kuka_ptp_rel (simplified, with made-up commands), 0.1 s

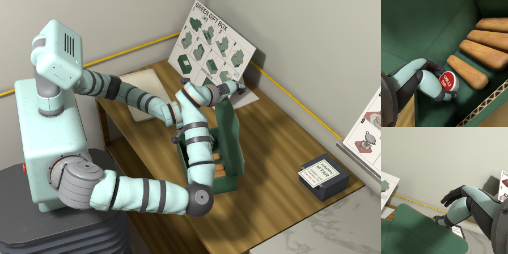R joints 70 30 -38 109 51 -96 104, 568 11 333, 42 42 -81, 90 -5 44, 35, tips 13 15 104, 18 63 105, 4 64 105. L joints 41 36 -48 106 47 -89 79, 499 104 22, 1 0 -100, -98 18 -1, 45, tips 12 -11 104, 18 -68 105, 4 -68 105. Torso joints 268. Base. Camera 65 -1131 1372, 22 69 -69, 95 -32 -2

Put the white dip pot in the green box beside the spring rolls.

R: PTP_REL {A1 -0.96, A2 -0.05, A3 -0.50, A4 0.18, A5 -1.23, A6 0.85, A7 -0.10}
R: GRIP(35.3)
L: PTP_REL {A1 0.00, A2 0.06, A3 0.04, A4 0.08, A5 0.07, A6 -0.05, A7 0.01}
L: GRIP(42.5)
L: SET_thumb({thumb_x 1.0, thumb_y 3.0, thumb_z 0.0})
L: SET_index({index_x 0.0, index_y -1.0, index_z 0.0})
